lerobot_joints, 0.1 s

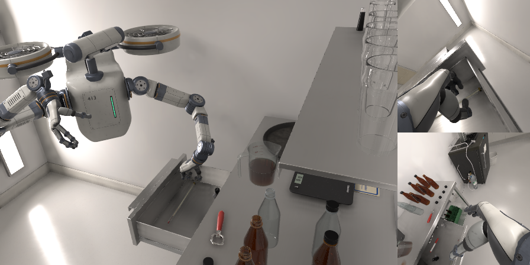R joints 89 57 -46 130 -98 90 -47, 406 -85 488, 25 79 -56, 77 -51 -38, 96, tips 15 -12 123, 21 106 124, 4 106 125, -13 107 122, -28 104 102. L joints 23 63 -45 85 -87 87 55, 297 323 54, 7 6 -100, 69 72 9, 15, tips 17 -26 106, 17 -67 107, 6 -44 74, -10 -40 66, -21 -39 60. Torso joints 589. Camera 1475 -11 1013, -82 27 -50, 34 94 -6
{"right_j1.pos": 88.8, "right_j2.pos": 56.5, "right_j3.pos": -46.4, "right_j4.pos": 130.5, "right_j5.pos": -97.8, "right_j6.pos": 90.4, "right_j7.pos": -47.4, "right_grip.pos": 100, "right_thumb_x.pos": 14.9, "right_thumb_y.pos": -12.0, "right_thumb_z.pos": 123.1, "right_index_x.pos": 21.1, "right_index_y.pos": 105.6, "right_index_z.pos": 124.2, "right_middle_x.pos": 3.9, "right_middle_y.pos": 106.3, "right_middle_z.pos": 125.3, "right_ring_x.pos": -12.5, "right_ring_y.pos": 106.7, "right_ring_z.pos": 121.6, "right_little_x.pos": -28.2, "right_little_y.pos": 104.3, "right_little_z.pos": 102.2, "left_j1.pos": 23.3, "left_j2.pos": 63.1, "left_j3.pos": -44.9, "left_j4.pos": 84.8, "left_j5.pos": -86.6, "left_j6.pos": 87.1, "left_j7.pos": 55.3, "left_grip.pos": 15, "left_thumb_x.pos": 16.9, "left_thumb_y.pos": -25.7, "left_thumb_z.pos": 106.1, "left_index_x.pos": 17.4, "left_index_y.pos": -67.2, "left_index_z.pos": 107.2, "left_middle_x.pos": 6.5, "left_middle_y.pos": -43.7, "left_middle_z.pos": 74.2, "left_ring_x.pos": -10.2, "left_ring_y.pos": -40.3, "left_ring_z.pos": 66.3, "left_little_x.pos": -21.5, "left_little_y.pos": -38.9, "left_little_z.pos": 60.0, "t1.pos": 589.4}

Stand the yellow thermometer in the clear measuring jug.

{"right_j1.pos": 88.8, "right_j2.pos": 56.6, "right_j3.pos": -46.3, "right_j4.pos": 130.5, "right_j5.pos": -97.7, "right_j6.pos": 90.3, "right_j7.pos": -47.4, "right_grip.pos": 100, "right_thumb_x.pos": 14.9, "right_thumb_y.pos": -12.0, "right_thumb_z.pos": 123.1, "right_index_x.pos": 21.1, "right_index_y.pos": 105.6, "right_index_z.pos": 124.3, "right_middle_x.pos": 3.9, "right_middle_y.pos": 106.3, "right_middle_z.pos": 125.3, "right_ring_x.pos": -12.6, "right_ring_y.pos": 106.7, "right_ring_z.pos": 121.6, "right_little_x.pos": -28.2, "right_little_y.pos": 104.3, "right_little_z.pos": 102.2, "left_j1.pos": 23.4, "left_j2.pos": 62.6, "left_j3.pos": -45.4, "left_j4.pos": 84.4, "left_j5.pos": -86.9, "left_j6.pos": 87.6, "left_j7.pos": 55.1, "left_grip.pos": 16, "left_thumb_x.pos": 16.9, "left_thumb_y.pos": -25.7, "left_thumb_z.pos": 106.1, "left_index_x.pos": 17.0, "left_index_y.pos": -68.1, "left_index_z.pos": 107.3, "left_middle_x.pos": 6.5, "left_middle_y.pos": -43.7, "left_middle_z.pos": 73.6, "left_ring_x.pos": -10.4, "left_ring_y.pos": -40.7, "left_ring_z.pos": 65.6, "left_little_x.pos": -21.2, "left_little_y.pos": -38.9, "left_little_z.pos": 60.1, "t1.pos": 589.4}
